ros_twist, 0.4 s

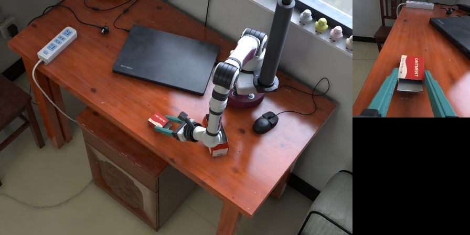R 325 128 18, 62 -61 -50, -70 -71 0, 49. Camera 439 1231 1744, -8 -54 -84, -99 11 2

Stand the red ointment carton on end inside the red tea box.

twist: {linear: {x: 0.003, y: 0.077, z: 0.127}, angular: {x: 0.58, y: 0.21, z: 0.55}}
gripper: {position: 0.045}
